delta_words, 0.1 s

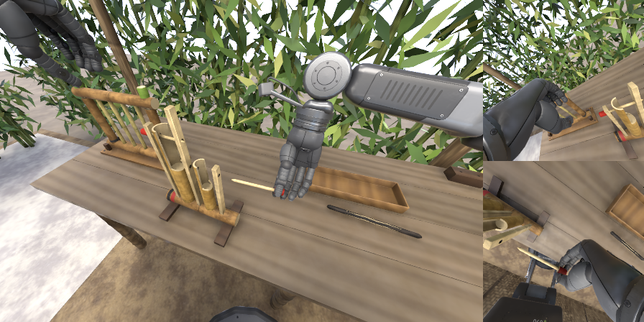R 76 276 205, -39 52 -76, 21 86 47, 9, tips 15 33 124, 21 57 125, 4 57 125, -13 52 122, -28 53 109. L -275 72 310, 6 97 25, -22 26 -94, 31, tips 15 -24 124, 21 -70 125, 3 -70 126, -13 -71 121, -28 -73 109. Base. Camera 486, -1 68 73, 100 1 0

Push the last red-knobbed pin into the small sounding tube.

R left 21 up 2 away 2 tipnear 1 cw 1 tipleft 1 close 9t501511497i499493498m500496498r500501500 L right 0 tipaway 0 open 1t500500500i500500501m500501500r500500500l500500499 B500500500
